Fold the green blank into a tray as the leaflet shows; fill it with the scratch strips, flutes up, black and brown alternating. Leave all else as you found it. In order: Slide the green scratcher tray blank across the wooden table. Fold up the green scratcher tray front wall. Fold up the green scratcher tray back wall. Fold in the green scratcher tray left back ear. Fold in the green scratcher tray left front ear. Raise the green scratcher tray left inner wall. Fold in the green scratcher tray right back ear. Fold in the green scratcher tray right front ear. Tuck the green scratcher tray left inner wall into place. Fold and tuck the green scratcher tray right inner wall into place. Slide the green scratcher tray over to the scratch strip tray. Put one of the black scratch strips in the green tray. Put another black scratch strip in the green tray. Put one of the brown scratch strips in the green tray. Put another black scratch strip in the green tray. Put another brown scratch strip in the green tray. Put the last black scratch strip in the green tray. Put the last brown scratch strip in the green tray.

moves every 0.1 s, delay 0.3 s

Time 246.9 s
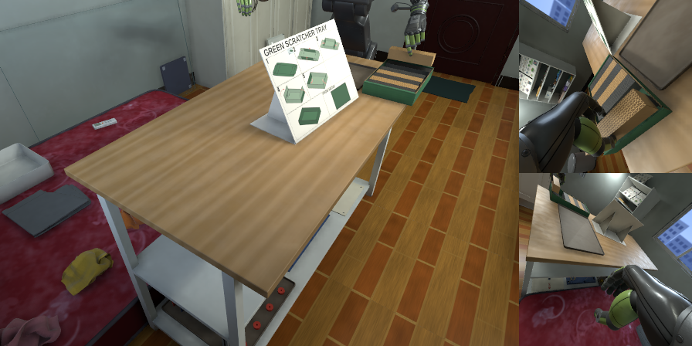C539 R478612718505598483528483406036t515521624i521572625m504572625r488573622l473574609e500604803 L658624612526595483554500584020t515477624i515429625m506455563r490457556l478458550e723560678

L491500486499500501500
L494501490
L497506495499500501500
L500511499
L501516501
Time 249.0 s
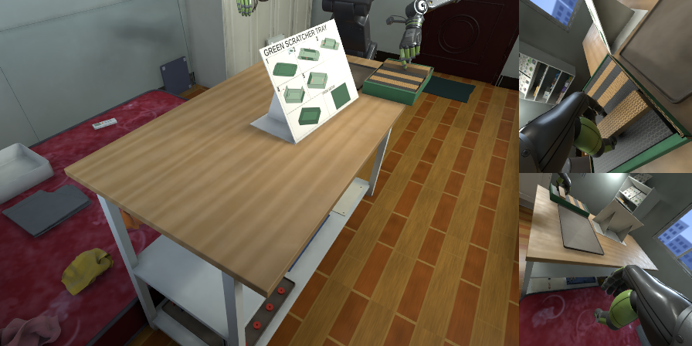C539 R478612718505598483528483406036t515521624i521572625m504572625r488573622l473574609e500604803 L652634602523596482554503584024t514480624i515426625m506455563r490457556l478458550e718572670

L476462519501501505500m500500506r500501504l501502504
L471462517501501506500m500500506r500503505l501500505e491501489
L472464516501500506500m500500505r500502504
L478470513501500505500l500500503
L484479510501500504500l500500502
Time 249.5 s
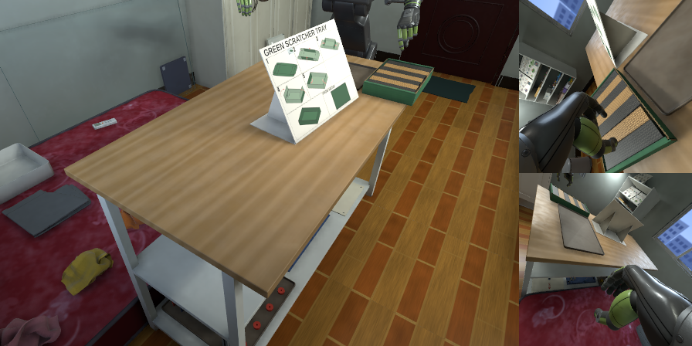C539 R478612718505598483528483406036t515521624i521572625m504572625r488573622l473574609e500604803 L645616610519597484554504584027t515482624i515424625m506456569r490459560l478460554e718568671

L492489505m500500501r500499501
Lr500499501l500500501
L500499500
Lr499499501
hold
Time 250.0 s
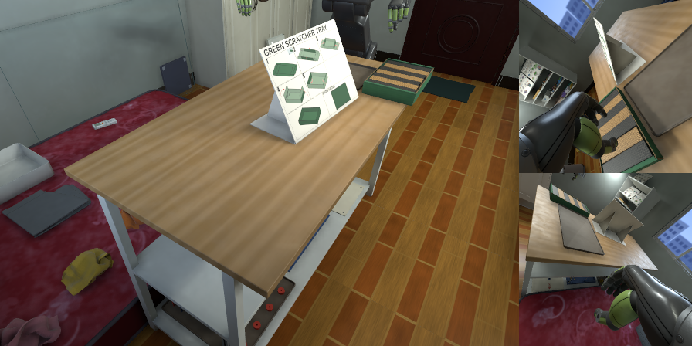C539 R478612718505598483528483406036t515521624i521572625m504572625r488573622l473574609e500604803 L634602616511598485553507584027t515482624i515424625m506457574r491461564l479461559e714569665

hold
hold
hold
hold
hold
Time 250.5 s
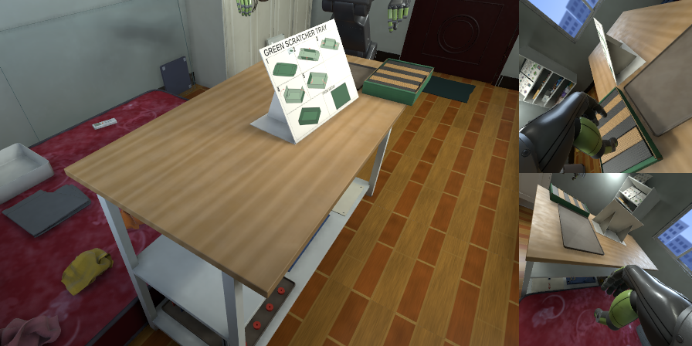C539 R478612718505598483528483406036t515521624i521572625m504572625r488573622l473574609e500604803 L634602616511598485553507584027t515482624i515424625m506457574r490460566l478461559e714569665

hold
hold
hold
hold
hold
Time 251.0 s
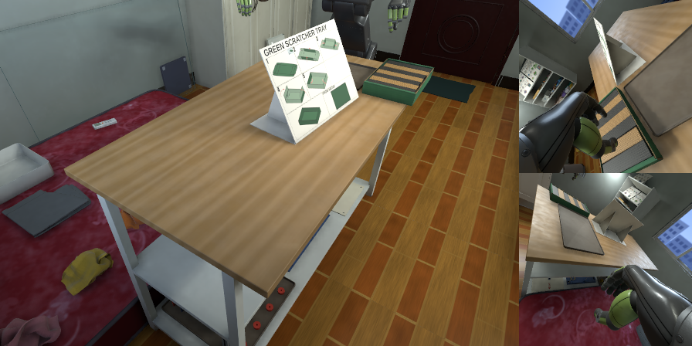C539 R478612718505598483528483406036t515521624i521572625m504572625r488573622l473574609e500604803 L634602616511598485553507584027t515482624i515424625m506457574r490460566l478461559e714569665

done
